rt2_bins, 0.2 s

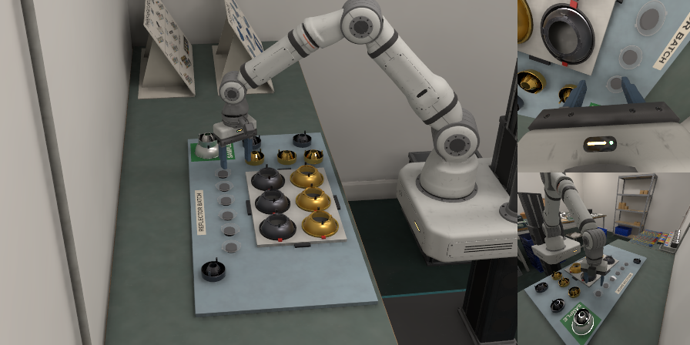R 622 -134 69, -1 0 -100, 91 42 -1, 66. Base. Camera 772 1612 1166, -10 -83 -54, -99 12 0

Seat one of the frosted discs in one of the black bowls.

0 145 124 120 129 127 139 103 128 128 128
